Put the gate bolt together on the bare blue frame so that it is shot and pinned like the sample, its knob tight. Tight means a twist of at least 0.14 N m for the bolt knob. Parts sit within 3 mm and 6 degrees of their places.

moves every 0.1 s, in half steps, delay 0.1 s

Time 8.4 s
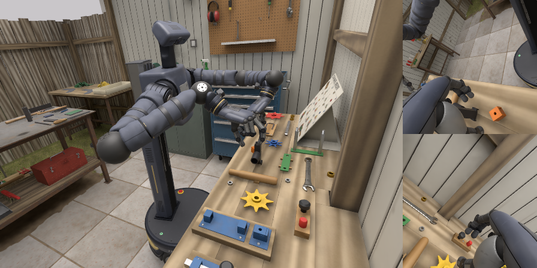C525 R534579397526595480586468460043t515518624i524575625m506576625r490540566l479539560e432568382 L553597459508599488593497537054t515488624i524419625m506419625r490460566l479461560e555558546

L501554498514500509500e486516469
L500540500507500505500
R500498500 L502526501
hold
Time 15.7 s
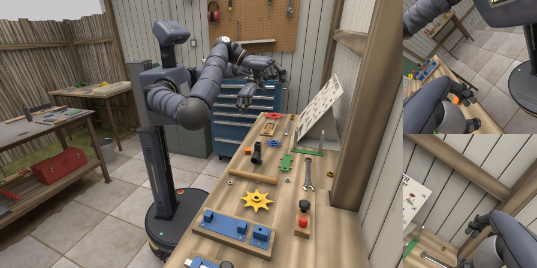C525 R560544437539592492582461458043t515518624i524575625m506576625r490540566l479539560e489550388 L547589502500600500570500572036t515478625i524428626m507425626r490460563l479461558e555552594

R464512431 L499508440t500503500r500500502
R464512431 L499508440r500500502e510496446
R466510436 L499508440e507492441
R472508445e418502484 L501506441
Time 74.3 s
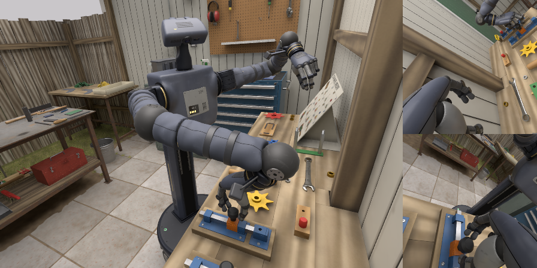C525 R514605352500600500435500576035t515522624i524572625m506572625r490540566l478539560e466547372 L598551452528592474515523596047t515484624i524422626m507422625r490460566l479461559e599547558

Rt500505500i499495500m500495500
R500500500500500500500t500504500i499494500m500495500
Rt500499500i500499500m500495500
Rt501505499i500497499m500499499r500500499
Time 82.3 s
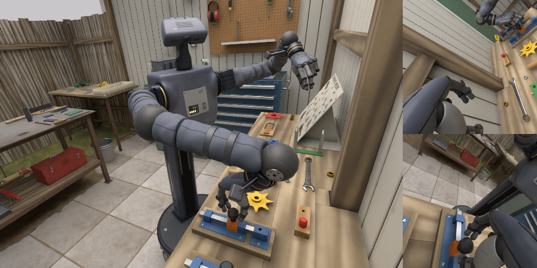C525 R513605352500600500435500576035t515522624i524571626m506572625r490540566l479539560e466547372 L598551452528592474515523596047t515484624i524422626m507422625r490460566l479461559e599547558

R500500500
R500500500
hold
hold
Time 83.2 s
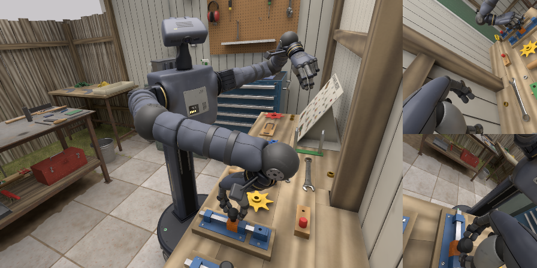C525 R513605352500600500435500576027t515525624i524567626m506569625r490540566l479539560e466547372 L598551452528592474515523596047t515484624i524422626m507422625r490460566l479461559e599547558

Rt500499500m500496500
Rm500496500
Rt500504499i500497500m500499500
Rt501511498i499495499m500497498r500500498l500500498
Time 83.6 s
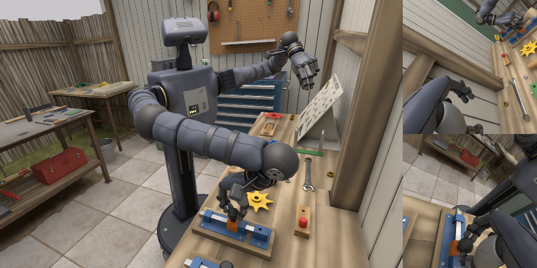C525 R513605352500600500435500576026t515525624i524567625m506565625r490540566l479539560e466547372 L598551452528592474515523596047t515484624i524422626m507422625r490460566l479461559e599547558

Rt501512498i499495499m500496498r500500497l501500497
Ri499494499r500500497
R499500502500532500500r500500497l501501497
R499500502500576500500m500495498r500500497e466502487
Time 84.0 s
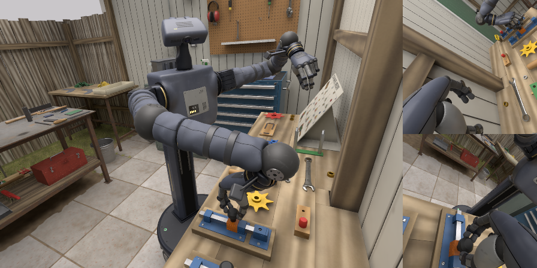C525 R513605352500600500435500576023t515527624i524566626m506565625r490540564l479539557e466547372 L598551452528592474515523596047t515484624i524422626m507422625r490460566l479461559e599547558

R500500500500602500500t501510497i499493498r500500497l500500498
R501500498500608500500t501511497m500494498r500500497l500500498
R501500498500610500500t502513497i499493498l500500498e402500483
R502500501500610500500t502514497i499492498r500501497l500501498
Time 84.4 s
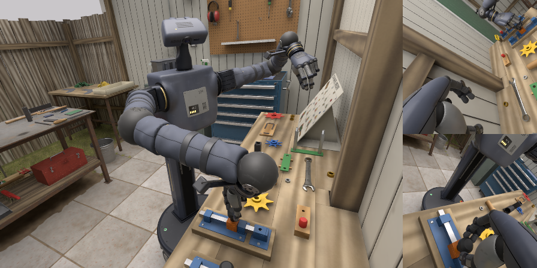C525 R514605352499600500496500600023t514527624i524566625m506565625r490540560l479540554e454548369 L598551452528592474515523596047t515484624i524422626m507422625r490460566l479461559e599547558

R502500501500610500500l500501498e390484497
R502500501500608500500t502514496
R503500499498608499500r499501499l500501499
R503500499499606497500e415470517
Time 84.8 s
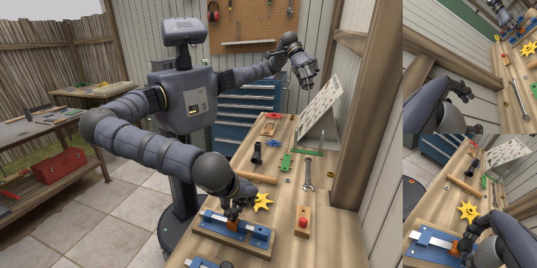C525 R514605352498600500570501572023t514527624i524565625m506564625r490541557l478541552e432545368 L598551452528592474515523596047t515484624i524422626m507422625r490460566l479461559e599547558

R503500499499596497500
R503500499501582498500i498493498r500502499
R504500500500572500500
R504500500500566500500
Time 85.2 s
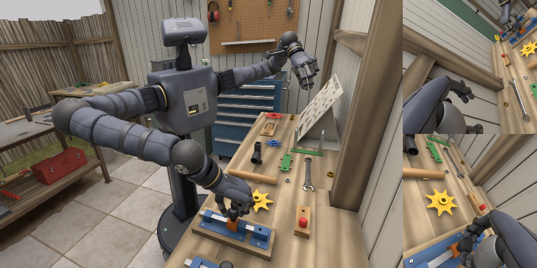C525 R513605352499600500600501509023t514527624i524565625m506564625r490542556l478542551e418538371 L598551452528592474515523596047t515484624i524422626m507422625r490460566l479461559e599547558

R503500499500562500500
R503500499500560500500e506472507
R503500499499560502500e503500499
R503500497497568501500e504526491
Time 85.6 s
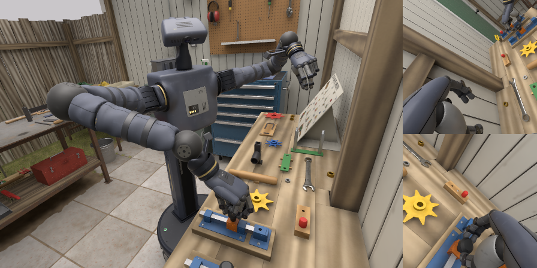C525 R513605352499600501593501463023t513527624i524564625m506564625r490543556l478542551e417530374 L598551452528592474515523596047t515484624i524422626m507422625r490460566l479461559e599547558

R503500497497578501500t504515496e516540485
R502500494498586499500e536530484
R502500494497598501500
R503500497499606502500
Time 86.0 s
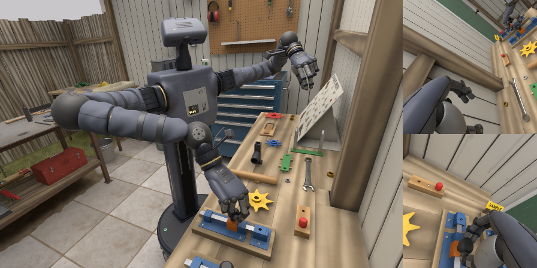C525 R513605352500600501560501420023t513527624i524564625m506564625r490543556l478542551e420536371 L598551452528592474515523596047t515484624i524422626m507422625r490460566l479461559e599547558

R503500497499610502500e603490492
R503500497499612502500
R501500496499612504500t505516496m500496499e607494504
R501500498499612504500e603498509
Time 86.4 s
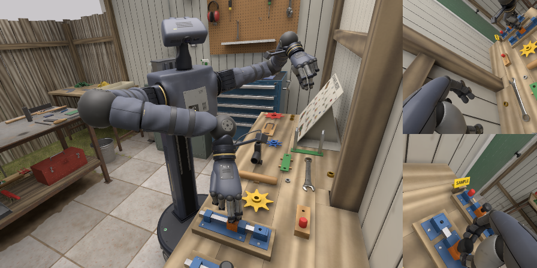C525 R513605352501600501485501401023t513527624i524564625m506564625r490543556l478542551e439534370 L598551453528592474515523596047t515484624i524422626m507422625r490460566l479461559e599547558

R501500498499612504500
R502500501499610502500e582508514
R502500501501610503500e574500519
R502500501501600503500e563498519
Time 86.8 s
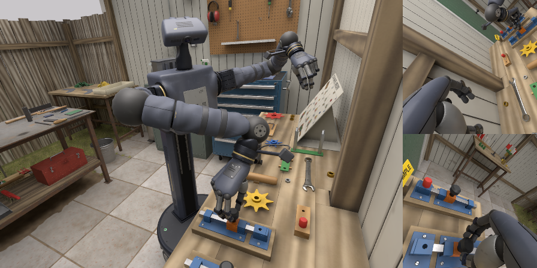C525 R513605352500600500418500443023t514527624i524565625m506565625r490543556l478542551e458535372 L598551452528592474515523596047t515484624i524422626m507422625r490460566l479461559e599547558

R502500501501562503500
hold
R500500500500504500500t505514497m500494498
hold
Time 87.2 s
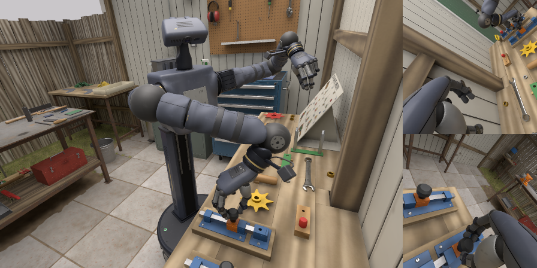C525 R513605352499600500401499487023t514528624i524566625m506565625r490543556l478542551e466535374 L598551452528592474515523596047t515484624i524422626m507422625r490460566l479461559e599547558

hold
R501500498502498501500t503510497i499494498m500496498
R501500498502496501500t501503499i500498499m500499499
R501502498502488501500t500499500i500501500m500501500
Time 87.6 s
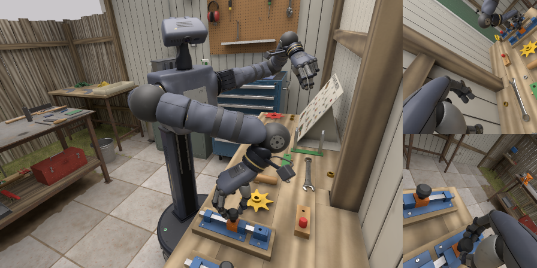C525 R513605352500600500401500486023t515528624i524566625m506565625r490543556l478542551e466535374 L598551452528592474515523596047t515484624i524422626m507422625r490460566l479461559e599547558

R500502500502474501500t500498500i500502500m500502500
R498502499502442501500t500497500i500503500m500503500
R499500497502412501500t500496500i500504500m500505500e461472496
R500498500500396500500t500496500r500500503l500500503
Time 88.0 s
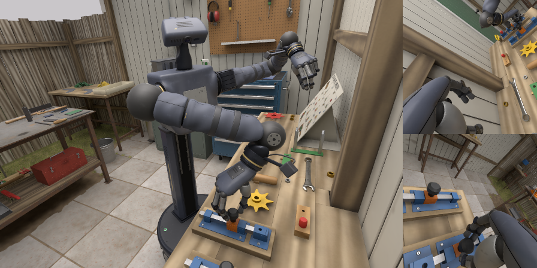C525 R513606351500600500407500464028t515525624i524568625m506568625r490543556l478542551e463533374 L598551452528592474515523596047t515484624i524422626m507422625r490460566l479461559e599547558

R499498502500394500500t500498500r500498506l501498505e434470494
R500500500503394499500r500496505l500499503
R501500498503394499500r500498505l500498504
R500502500501394498500t501501500r500499504l501498503
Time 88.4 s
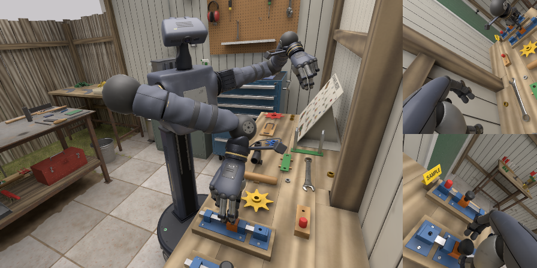C525 R513605351499600501460500409035t514522624i524571625m506572625r490541561l478540555e449527372 L598551452528592474515523596047t515484624i524422626m507422625r490460566l479461559e599547558

R500500500501394498500r500501503l501499503e395526495
R500500500501394498500r500500502
R500500500501396498500l500500501
R500498500501406498500l500500501e433516509
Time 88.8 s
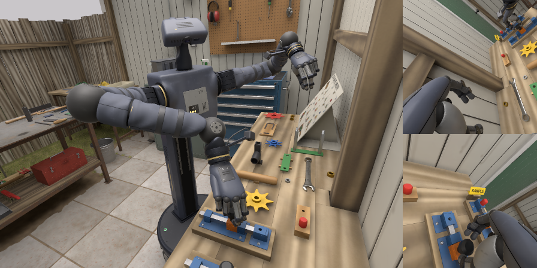C525 R514606352499600501537501407034t515522624i524571625m506572625r490540565l479539559e427532371 L598551452528592474515523596047t515484624i524422626m507422625r490460566l479461559e599547558

R500500500501418498500
R501500498503424499500
R501502498502430501500
R503498499501432498500e486536497
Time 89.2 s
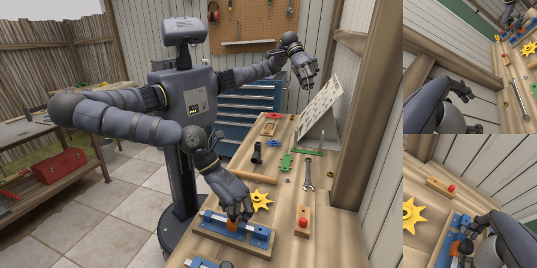C525 R514606352499600501586502448034t515522624i524571625m506572625r490540566l479539560e416535372 L598551452528592474515523596047t515484624i524422626m507422625r490460566l479461559e599547558

R503500499501432498500e488558493
R499500497501428498500e504570489
R498500499500422500500t499500500
R499500502500416500500
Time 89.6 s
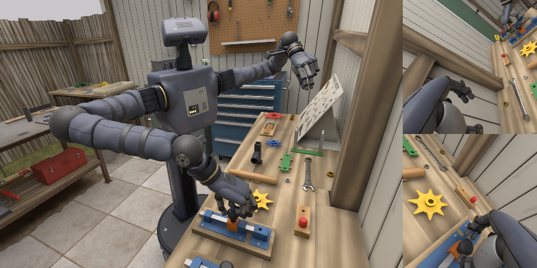C525 R514606352499600501600501497034t516522624i524571625m506572625r490540566l479539560e415545371 L598551452528592474515523596047t515484624i524422626m507422625r490460566l479461559e599547558

R501500503501404498500
R499500502501396498500
R499500502501392498500
R500500500500392500500e610508492
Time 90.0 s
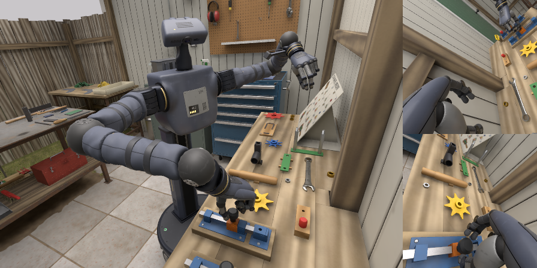C525 R513606352499600500579500561034t515522624i524571625m506572625r490540566l479539560e426552368 L598551452528592474515523596047t515484624i524422626m507422625r490460566l479461559e599547558

R500502500500392500500
R499500502500392500500e614496509
R499500502499392502500
R498498499497394501500e594488516
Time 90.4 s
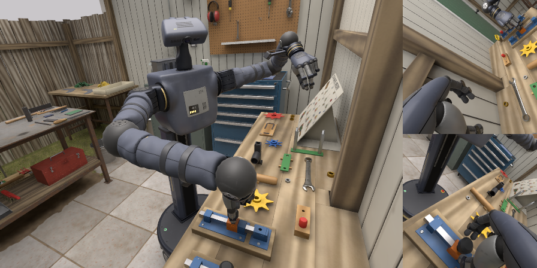C525 R513606352500600501511499599034t515522624i524571625m506572625r490540566l479539560e449554368 L598551452528592474515523596047t515484624i524422626m507422625r490460566l479461559e599547558

R498500499497396501500e576466520
R499498497497408501500e556448521
R497498497497446501500
hold
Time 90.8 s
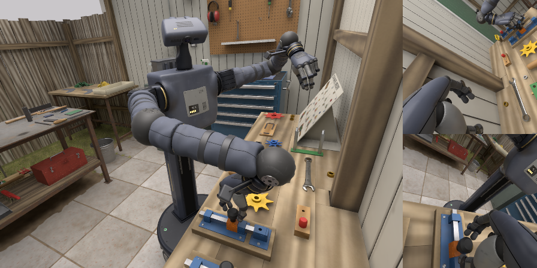C525 R513606352500600501441499581034t515522624i524571625m506572625r490540566l479539560e465548372 L598551452528592474515523596047t515484624i524422626m507422625r490460566l479461559e599547558

hold
R499500497
hold
Rt500502500i500498500m500498500
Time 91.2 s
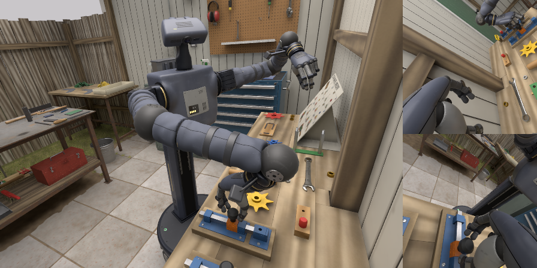C525 R513606352499600501435499576034t515522624i524571625m506572625r490540566l479539560e466547372 L598551452528592474515523596047t515484624i524422626m507422625r490460566l479461559e599547558

Rt500505500i500495500m500495500
Ri500495500m500495500
Rt500504500i500495500m500495500
Rt500499500i500494500m500495500
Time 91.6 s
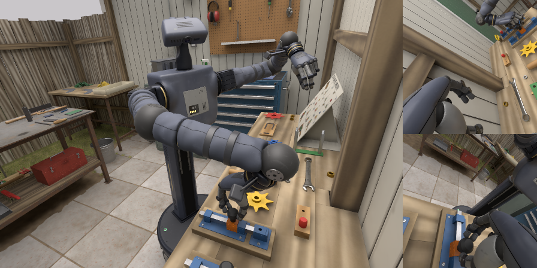C525 R513606352499600500435499576027t515526624i524567626m506567625r490540566l479539560e466547372 L598551452528592474515523596047t515484624i524422626m507422625r490460566l479461559e599547558

Rt501501500i500498500m500499500
Rt501508499i499497499m500498499r500500499l500500499
Rt501514497i499495498m500496498r500500497l501500497
R500500500500502500500t501516496i499493498m500494498
R500500500500532500500i499493498r500500497l501501497
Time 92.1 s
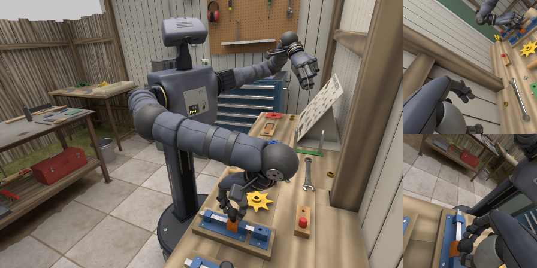C525 R513606352499600500435499576024t515527625i524566626m506565625r490540565l479539558e466547372 L598551452528592474515523596047t515484624i524422626m507422625r490460566l479461559e599547558

R500500500500576500500t501515496i499491498m500493498r500500497e466502489
R500500500500602500500m500492497r500500497l500500498
R500500500500608500500r500500497l500500498
R500500500500608500500e402498483
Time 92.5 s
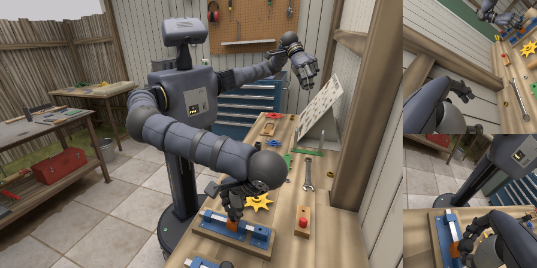C525 R513606352499600500476500597023t514528624i525565626m507566626r490540561l479540555e459547370 L598551452528592474515523596047t515484624i524422626m507422625r490460566l479461559e599547558

R502500501500610500500t503515496r500501497l500501498
R503500499499610502500e389482499
R503500499498610499500
R503500499498608499500r500501499l500501499
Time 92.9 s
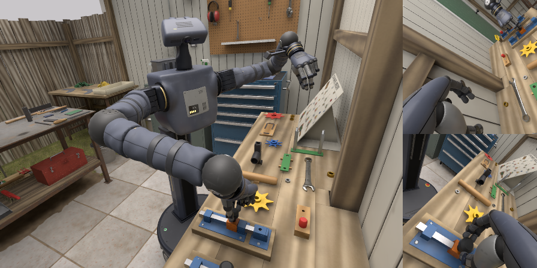C525 R513606352498600500554501584023t514527624i525565626m507565625r490541558l479540553e437546368 L598551452528592474515523596047t515484624i524422626m507422625r490460566l479461559e599547558

R503500499498606499500e415472517
R503500499500596500500
R503500499501582498500r499501499l500501499e461456518
R503500497498574499500
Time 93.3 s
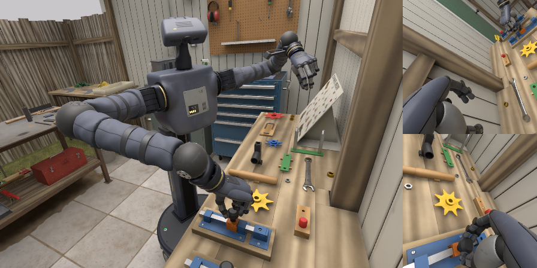C525 R513606352498600500597502523023t515527624i525564626m507565625r490541557l478541552e420540370 L598551452528592474515523596047t515484624i524422626m507422625r490460566l479461559e599547558

R503500497498568499500
R503500499500562500500e505460510
R503500499500560500500e507480505
R501500498500560500500e504500500
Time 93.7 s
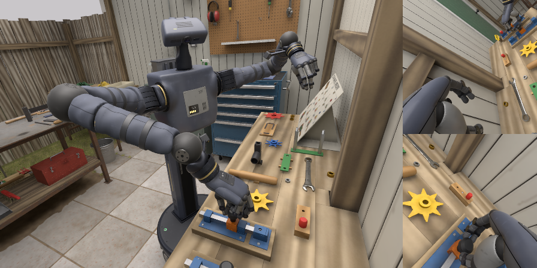C525 R513606352499600500596501473023t514527624i525564626m507564625r490542556l478542551e417530374 L598551453528592474515523596047t515484624i524422626m507422625r490460566l479461559e599547558

R501502498499566502500e507520492
R501500496499576502500t504516496i498493498m499494498r500501500e516536485
R501500496498586499500e536530484
R501500496498598499500
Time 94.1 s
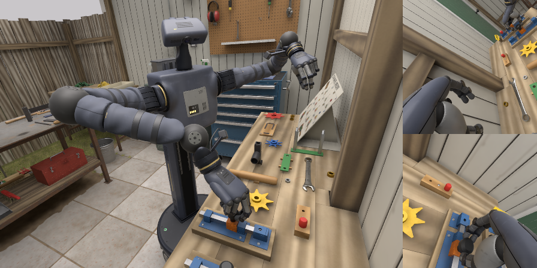C525 R513606352499600501572502431023t514526624i524564626m506564625r490542556l478542551e419533372 L598551452528592474515523596047t515484624i524422626m507422625r490460566l479461559e599547558

R501500496499606502500
R501500496499610504500e601484493
R501500498499612504500
R501500498499612502500e604500503
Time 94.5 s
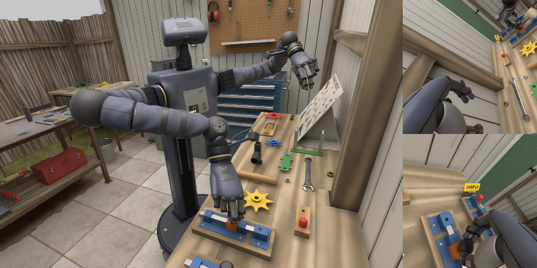C525 R513606352500600501506501400023t514526625i524564626m506564625r490543556l478542551e435533370 L598551452528592474515523596047t515484624i524422626m507422625r490460566l479461559e599547558

R499500497499612502500e597500509
R498500499499610502500
R500500500499610502500e581518511
R500500500501612503500e573508517
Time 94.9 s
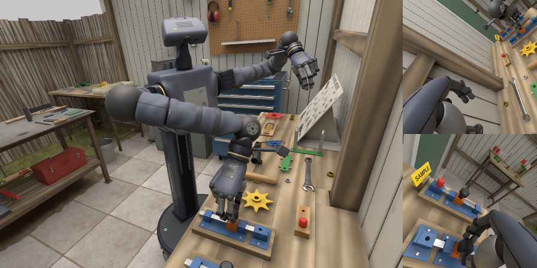C525 R513606351500600500431500427023t514526625i524564626m506564625r490543556l478542551e454534371 L598551453528592474515523596047t515484624i524422626m507422625r490460566l479461559e599547558

R499500502501602503500t505517496e562504517
R501500503501562503500
hold
hold
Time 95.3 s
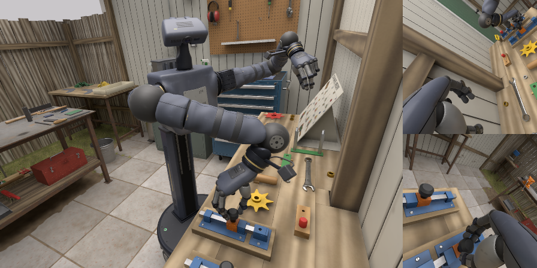C525 R513606352499600500401499485023t514527625i524565626m506565625r490543556l478542551e466535374 L598551452528592474515523596047t515484624i524422626m507422625r490460566l479461559e599547558

hold
hold
Rt504515496m500494498
R500500500500498500500t502507498i499496499m500497499
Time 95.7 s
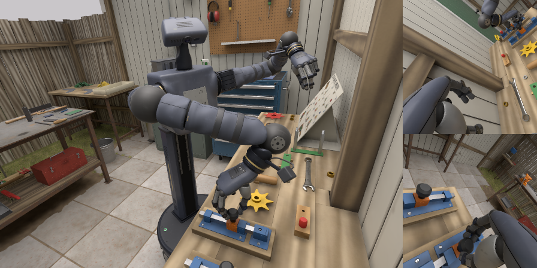C525 R513606352499600500401499487023t515527625i524565626m506565625r490543556l478542551e466535374 L598551452528592474515523596047t515484624i524422626m507422625r490460566l479461559e599547558

R501500498500496500500t500499500i500501500m500500499
R501500498500488500500t500498500i500502500m500502500
R501500498501476498500t500497500i500503500m500503500
R501500498501444498500t500497500i500503500m500504500e477478498
